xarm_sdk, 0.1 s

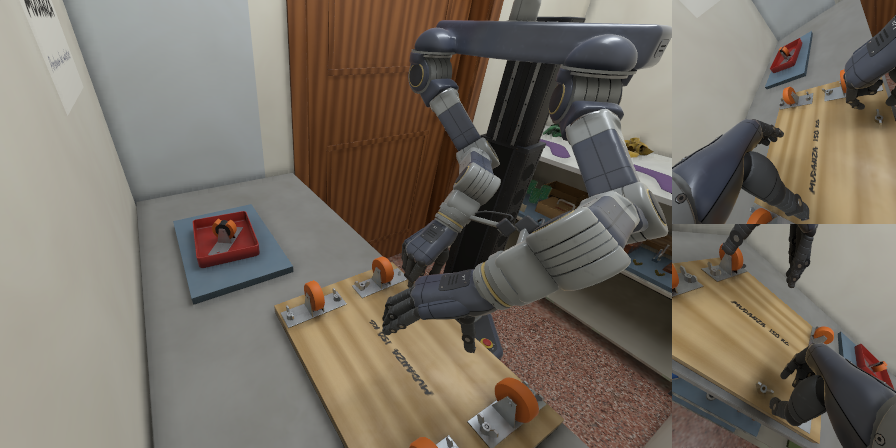R 472 183 65, 0 1 -100, 100 -10 0, 18, tips 16 24 124, 15 71 125, 6 43 74, -10 40 66, -22 39 60. L 615 308 140, 0 0 -100, -48 88 0, 96, tips 15 12 123, 21 -106 124, 4 -107 125, -13 -107 122, -28 -104 102. Base. Camera 932 481 539, -50 -68 -54, -81 58 3
right.set_servo_cartesian([471.6, 182.6, 64.9, 179.9, -0.4, 84.4])
right.set_gripper_position(158)
right.move_thumb(15.6, 24.1, 124.3)
right.move_index(15.5, 70.7, 125.2)
right.move_middle(6.2, 43.2, 74.1)
right.move_ring(-10.0, 40.4, 65.7)
right.move_little(-21.5, 38.9, 59.6)
left.set_servo_cartesian([615.5, 308.2, 140.3, 179.9, 0.1, -151.1])
left.set_gripper_position(850)
left.move_thumb(15.2, 12.0, 123.1)
left.move_index(21.1, -105.7, 124.2)
left.move_middle(3.9, -106.6, 125.3)
left.move_ring(-12.5, -106.9, 121.5)
left.move_little(-28.2, -104.4, 102.2)
base.move(0.0, 0.0, 0.0)

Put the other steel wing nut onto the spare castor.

right.set_servo_cartesian([471.0, 182.7, 64.9, 179.8, -0.4, 84.2])
right.set_gripper_position(155)
right.move_thumb(16.0, 24.5, 124.2)
right.move_index(15.3, 70.4, 125.1)
right.move_middle(6.4, 43.5, 73.8)
right.move_ring(-10.1, 40.6, 65.4)
right.move_little(-21.3, 38.9, 59.7)
left.set_servo_cartesian([615.9, 308.1, 140.1, 179.9, 0.0, -151.1])
left.move_thumb(15.2, 11.5, 123.4)
left.move_middle(3.5, -106.6, 125.0)
base.move(0.3, 0.0, 0.0)
